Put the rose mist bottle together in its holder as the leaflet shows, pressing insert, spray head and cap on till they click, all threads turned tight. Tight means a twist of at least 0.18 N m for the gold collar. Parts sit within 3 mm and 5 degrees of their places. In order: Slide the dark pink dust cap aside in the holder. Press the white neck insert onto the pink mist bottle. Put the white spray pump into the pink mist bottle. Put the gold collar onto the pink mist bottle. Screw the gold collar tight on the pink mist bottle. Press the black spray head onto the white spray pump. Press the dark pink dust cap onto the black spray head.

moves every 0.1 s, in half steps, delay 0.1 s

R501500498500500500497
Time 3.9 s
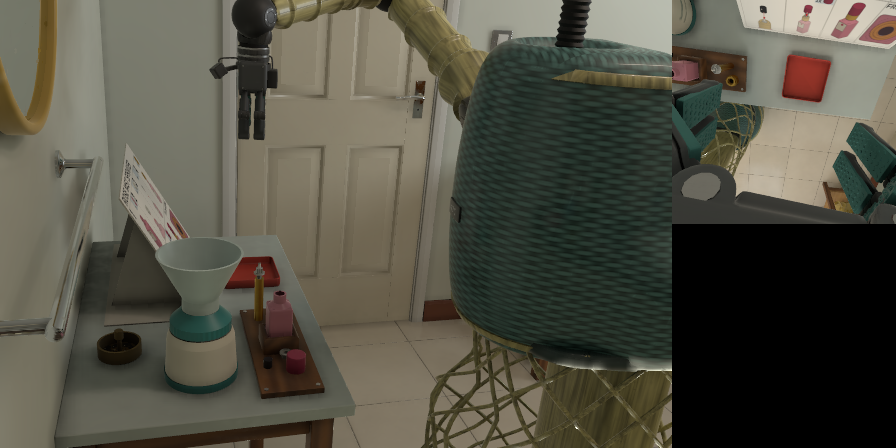C521 R458582586499600500490500600112e532510681

R505504489500494500500
R509510476501484498493
R517520455501470498500
R523532431501458498492
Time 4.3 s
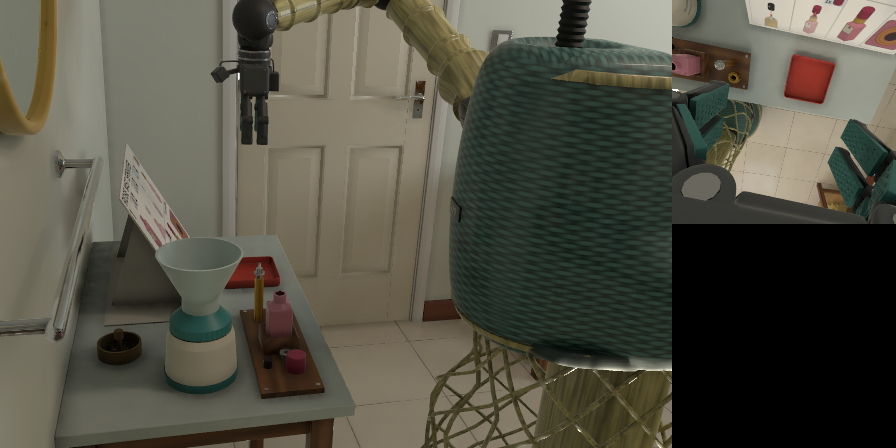C521 R460584583500600500482500598103e530509679

R530540417500448500500e444482459
R534544408500440500492e436486453
R536546404498438499500e431484444
R536546404498436499492e426484435
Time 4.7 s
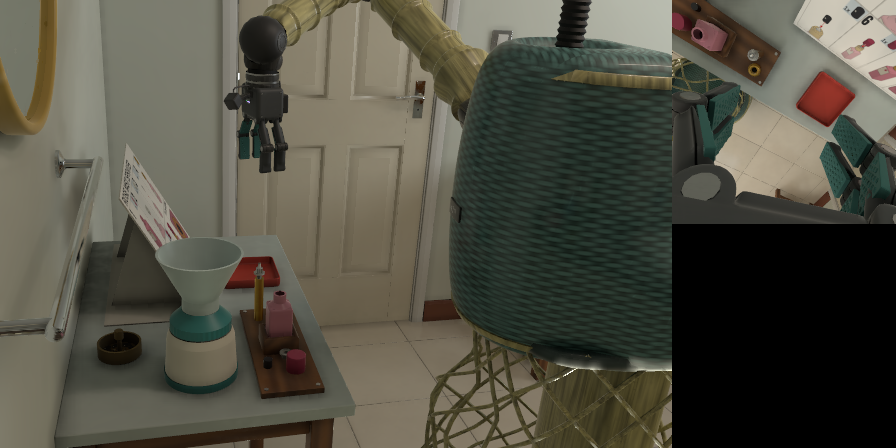C521 R467594562500600501440499580089e515503666

R536546402498436499500e423488429
R536546402498438499492e423492424
R536546404496438498500e424498421
R535546406496438498492e424502416
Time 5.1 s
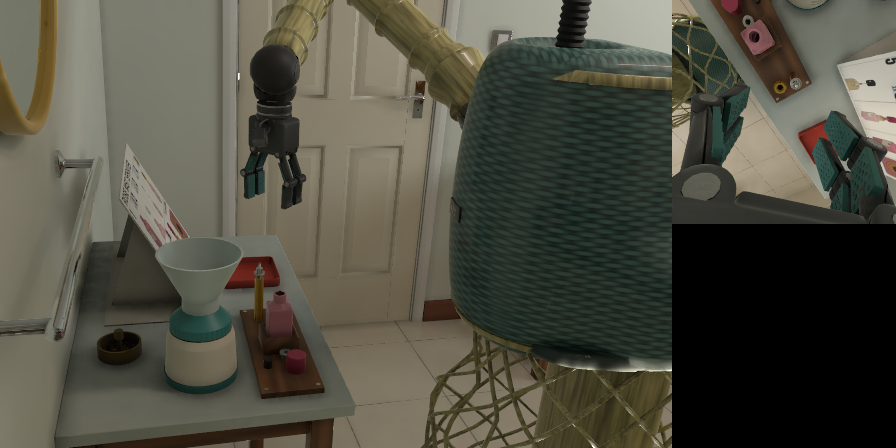C521 R474603543500600501412499548074e502501653

R535546406497438501500e424506407
R536546404497436501492e426512402
R536548404498436499500e428518398
R533550405498438499493e431524393
